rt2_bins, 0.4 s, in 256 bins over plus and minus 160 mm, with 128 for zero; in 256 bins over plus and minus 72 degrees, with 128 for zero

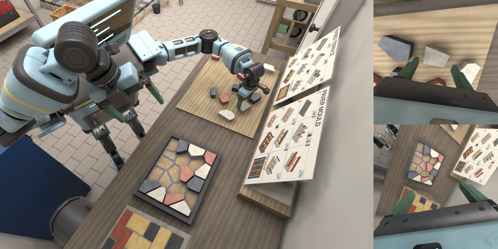R 471 12 496, 19 31 -93, 39 85 36, 110. L 441 578 69, 0 0 -100, 10 -99 0, 80. Base. Camera 819 -101 927, -44 34 -83, 62 78 -1

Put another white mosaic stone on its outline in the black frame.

0 128 128 128 128 128 128 0 127 129 114 127 127 128 141 128 128 128
